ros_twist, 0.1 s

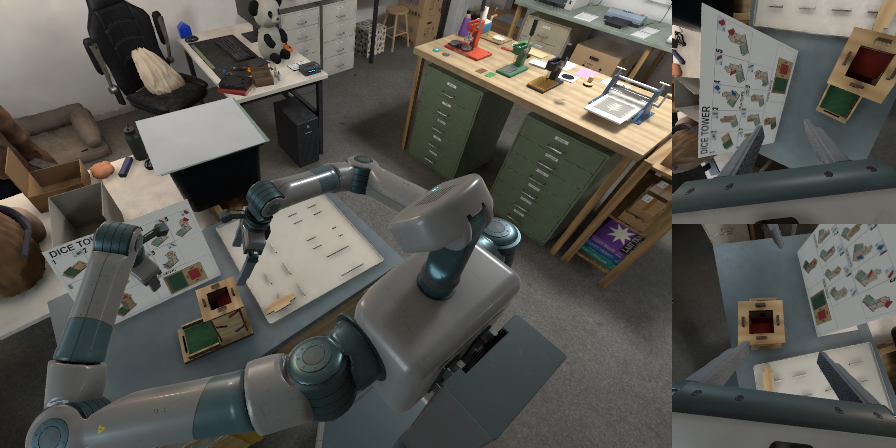R 532 208 259, 19 37 -91, 92 -39 3, 126. L 615 439 292, 38 5 -93, -87 -32 -37, 75. Base. Camera -95 356 1087, 52 -42 -75, -61 -79 2

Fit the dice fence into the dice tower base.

right_twist: {linear: {x: 0.092, y: -0.229, z: 0.022}, angular: {x: -0.04, y: -0.03, z: -0.41}}
right_gripper: {position: 0.126}
left_twist: {linear: {x: -0.084, y: -0.226, z: -0.009}, angular: {x: -0.33, y: 0.16, z: 0.51}}
left_gripper: {position: 0.075}
cmd_vel: {linear: {x: 0.000, y: 0.000}, angular: {z: 0.00}}
